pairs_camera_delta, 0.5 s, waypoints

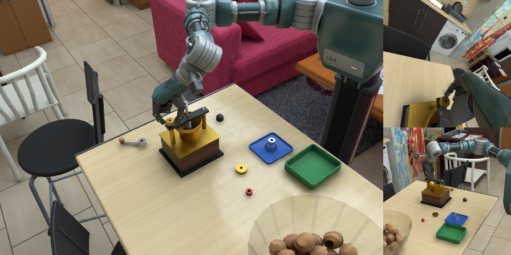R -61 -21 956, 7 74 67, -100 4 6, 14, tips 15 26 124, 16 67 125, 6 43 73, -10 40 66, -22 39 59. Camera 796, -7 -74 -67

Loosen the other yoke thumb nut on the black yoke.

position x=+0 y=+1 z=+2 rotation rx=+1.2 ry=+5.4 rz=+4.9 grip=-14 thumb thumb_x=+1 thumb_y=+13 thumb_z=-3 index index_x=+1 index_y=-11 index_z=-3 middle middle_x=+0 middle_y=+0 middle_z=-1 ring ring_x=+0 ring_y=+0 ring_z=-2 little little_x=+1 little_y=+0 little_z=-1
